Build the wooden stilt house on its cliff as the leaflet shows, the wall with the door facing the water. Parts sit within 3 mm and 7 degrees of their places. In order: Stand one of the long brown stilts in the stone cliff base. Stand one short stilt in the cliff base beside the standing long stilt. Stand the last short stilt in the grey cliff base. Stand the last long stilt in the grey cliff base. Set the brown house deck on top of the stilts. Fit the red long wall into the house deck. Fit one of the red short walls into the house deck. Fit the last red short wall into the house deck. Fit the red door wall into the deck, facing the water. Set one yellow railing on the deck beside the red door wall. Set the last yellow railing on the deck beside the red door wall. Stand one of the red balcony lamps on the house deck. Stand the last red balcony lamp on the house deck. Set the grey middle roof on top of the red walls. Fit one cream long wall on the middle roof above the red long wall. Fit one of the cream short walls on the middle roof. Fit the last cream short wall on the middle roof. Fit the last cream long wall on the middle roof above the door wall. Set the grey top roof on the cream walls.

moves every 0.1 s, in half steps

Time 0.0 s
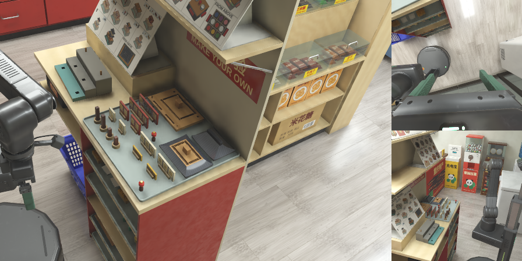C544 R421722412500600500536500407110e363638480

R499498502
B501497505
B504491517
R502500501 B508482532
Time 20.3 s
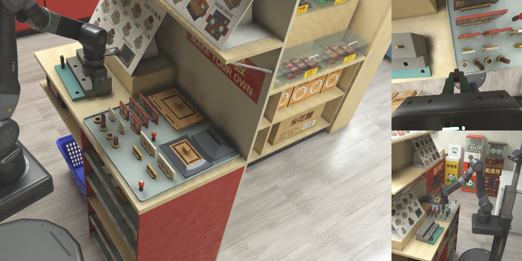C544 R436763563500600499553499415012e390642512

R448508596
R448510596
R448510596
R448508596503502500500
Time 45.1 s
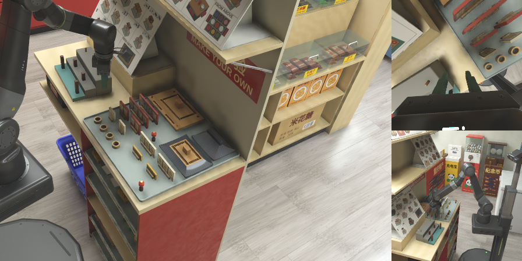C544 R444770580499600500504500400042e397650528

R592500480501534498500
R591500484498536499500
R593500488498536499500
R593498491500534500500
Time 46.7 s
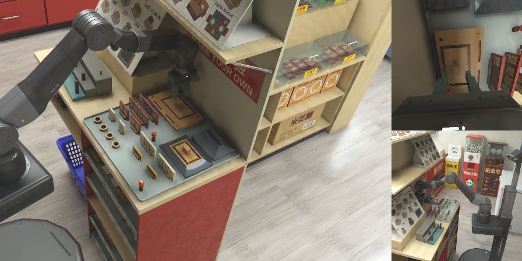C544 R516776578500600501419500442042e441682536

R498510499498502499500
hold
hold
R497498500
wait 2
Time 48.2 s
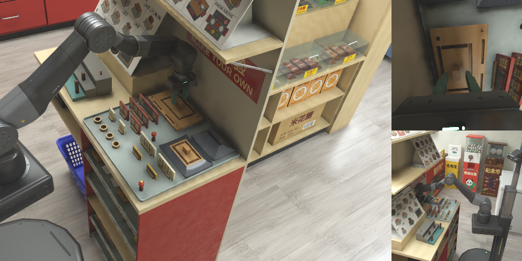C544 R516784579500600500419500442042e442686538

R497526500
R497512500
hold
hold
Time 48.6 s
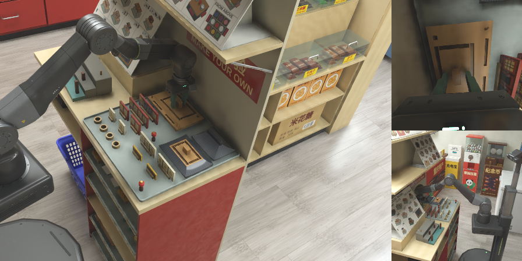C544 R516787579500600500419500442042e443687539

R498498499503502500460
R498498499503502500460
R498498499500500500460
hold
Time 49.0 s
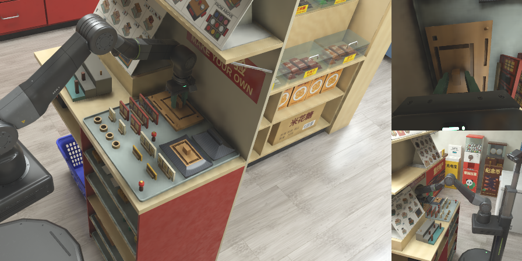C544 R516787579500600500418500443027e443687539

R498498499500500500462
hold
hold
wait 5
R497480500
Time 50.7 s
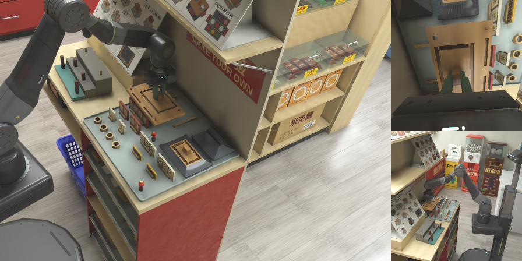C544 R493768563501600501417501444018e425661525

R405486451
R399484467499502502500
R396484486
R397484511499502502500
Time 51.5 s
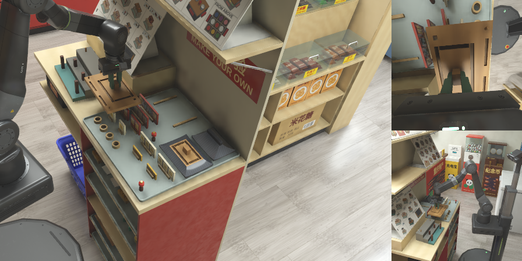C544 R451762571501600500415500447018e399647519

R430488583
R433488582502502501500
R432488581
R432488581502502501500
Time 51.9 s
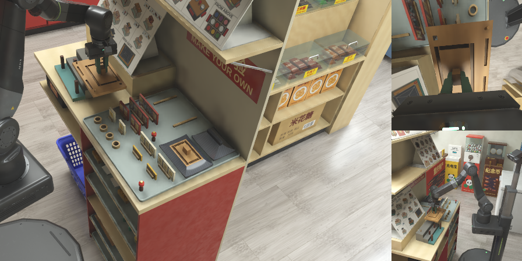C544 R436760589500600500415500448018e393648526

R433488582
R432488581
R432486581500502500500
R436492576
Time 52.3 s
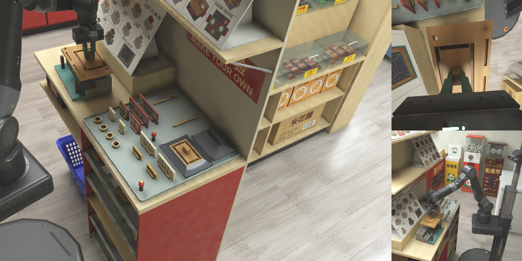C544 R421758608500600500414500449018e387652535

R443500567
R464516541
R485528514502502501500
R498518499
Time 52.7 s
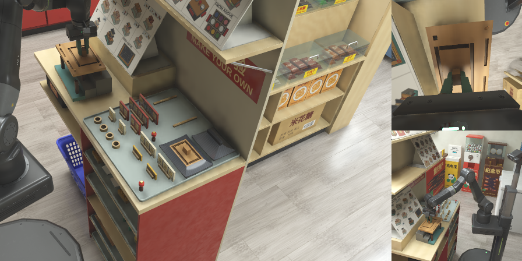C544 R415762616500600500413500450018e384656542

R501504496
hold
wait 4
R501496496
hold
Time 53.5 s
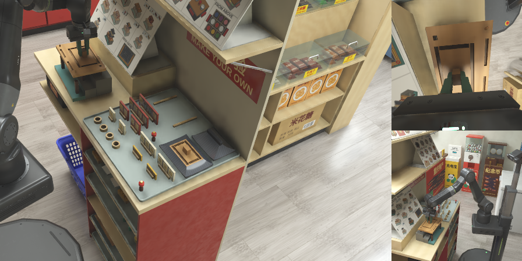C544 R415762616500600500413500450018e384656542

hold
hold
R503506497
R503514497
R500514497
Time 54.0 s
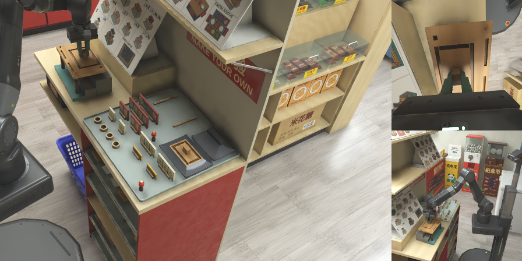C544 R415764616500600500413500450018e384657543

R500508497
R500508497
R500512497
R500516497
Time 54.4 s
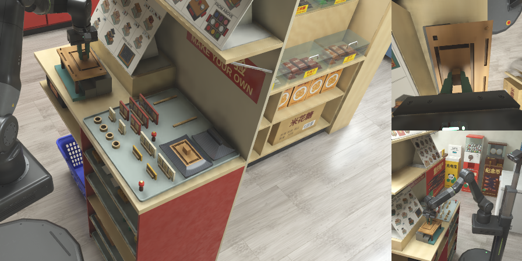C544 R415767616500600500413500450018e385658544

R500516497
R500512497
R500506497
hold
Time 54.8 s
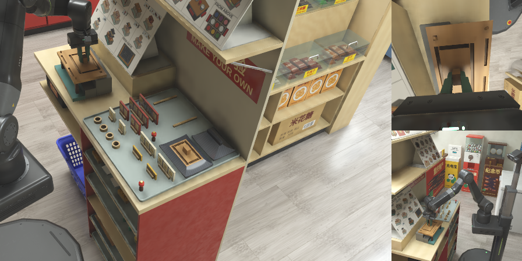C544 R415770616500600500413500450018e385659545

hold
R500502497500500500510
R500502497500500500509
hold
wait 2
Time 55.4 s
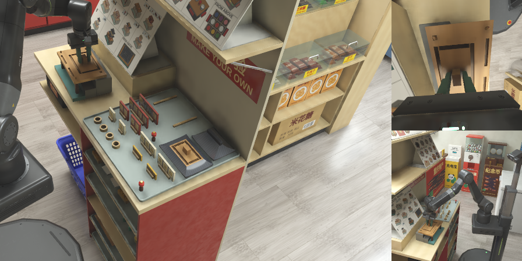C544 R415771616500600500413500450027e385659546

hold
R500486497
R500470497
R511456488502498501506
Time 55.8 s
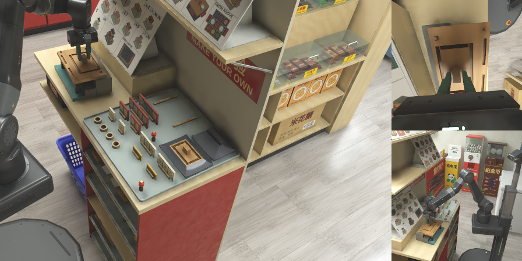C544 R415767616500600500414500450027e385658544

R529450473
R552464453500498500500
R571490437
R580508430500496500500
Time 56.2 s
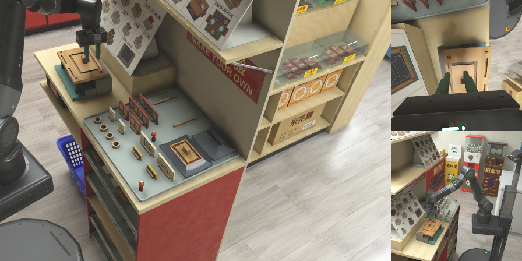C544 R428762605499600501414500448033e389653537

R582512428
R582510428500496497500
R583510427500496497500
R583512427
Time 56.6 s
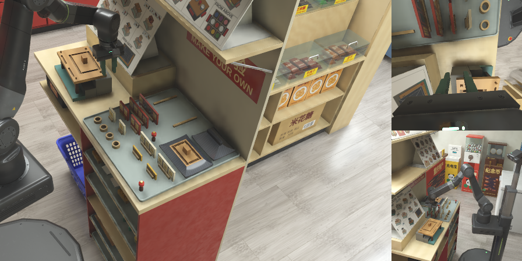C544 R446764589500600501416500446033e397652531

R582512428500498500500
R582512428498496499500
R582512428498496499500
R579514431
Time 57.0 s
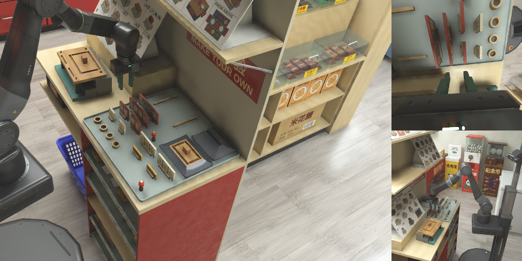C544 R465768573500600500417500444033e407652527

R572518436500496500500
R553526451
R528534474
R507530492
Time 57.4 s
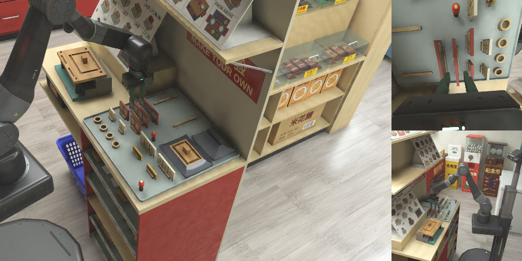C544 R475774565499600501418500442033e415655525

hold
hold
R498498499
hold
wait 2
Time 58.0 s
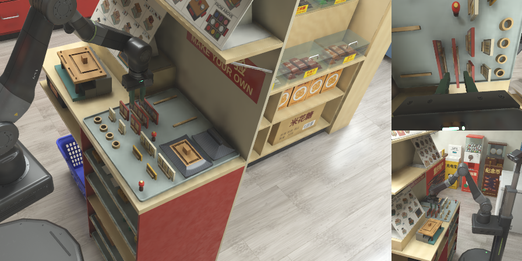C544 R475775565500600500418500442033e416656526

R497498500
hold
hold
hold
R499510502
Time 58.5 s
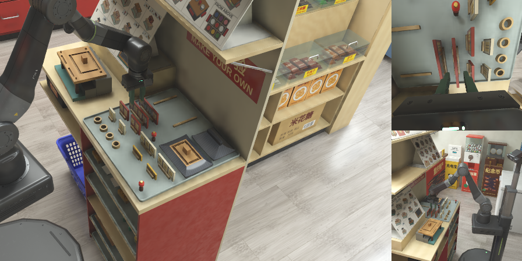C544 R475775565500600500418500442033e416656526

R497522503
R497532500
R497538497
R498536499
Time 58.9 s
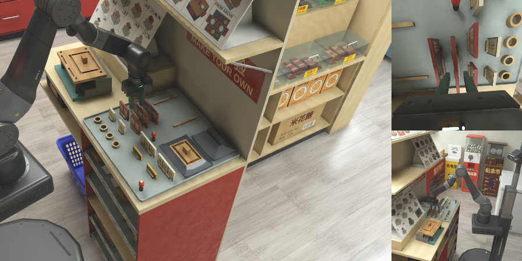C544 R474783565500600500418500442033e418659529

R498526499
R498512499
hold
R498498499
R498498499498500499468
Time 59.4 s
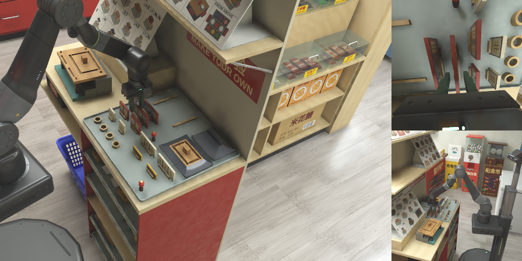C544 R474786566500600500418500442033e420661530

hold
hold
hold
hold
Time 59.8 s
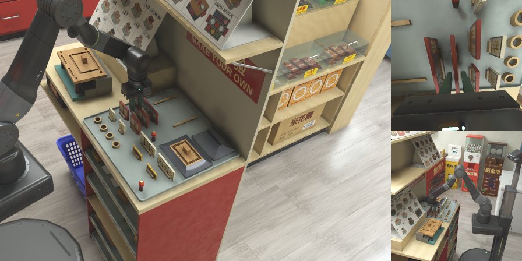C544 R474786566500600500418500442012e419661531

hold
hold
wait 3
R498482499
R498460499
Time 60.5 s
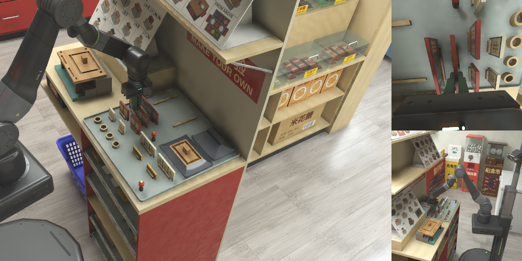C544 R474784566500600500418500442007e419660530

R495434503
R488418511500502500500
R471418530500504500500
R454432550
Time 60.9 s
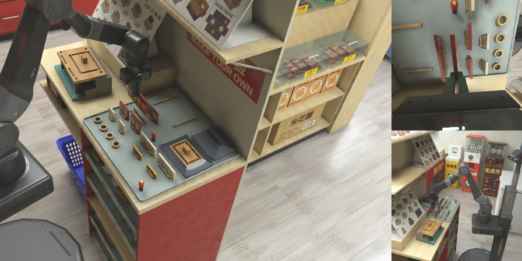C544 R471768569500600500417500444007e411654525

R438456565500502500500
R433474574
R430484577502504501500
R430486577
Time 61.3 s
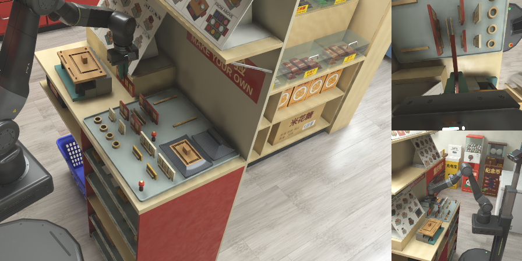C544 R457761585500600500416500445007e403652529

R428486576500502500500
R428486576500502500500
R428486576502502501500
R431486575502502501500
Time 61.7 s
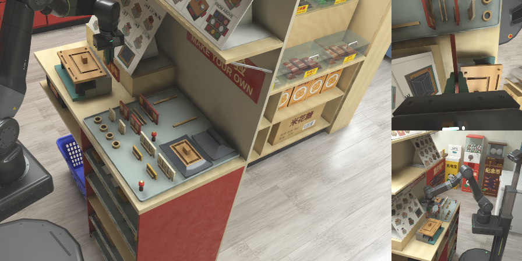C544 R441758602500600500415500447007e396654536

R431486575500504500500
R431488575
R434494570502502501500
R442500561
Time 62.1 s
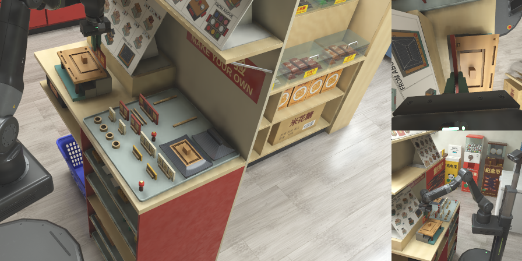C544 R426756619500600499414500449007e389658544

R464514538
R485526514500502500500
R497520500
hold
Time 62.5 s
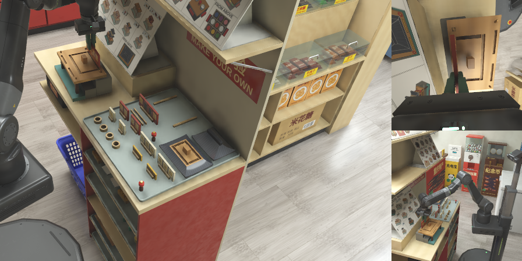C544 R421761625500600499414500450007e387662549

hold
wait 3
R501498496
hold
R501496496
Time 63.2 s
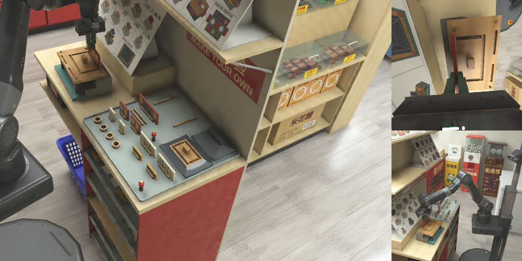C544 R421761625500600499414500450007e388662548

hold
hold
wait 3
R501506498
R503514497
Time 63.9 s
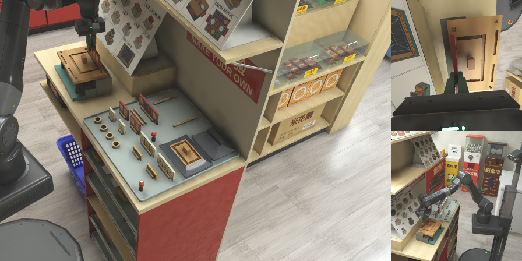C544 R422762625500600499414500450007e388662549

R501514496
R500510497
R500512497
R500512497
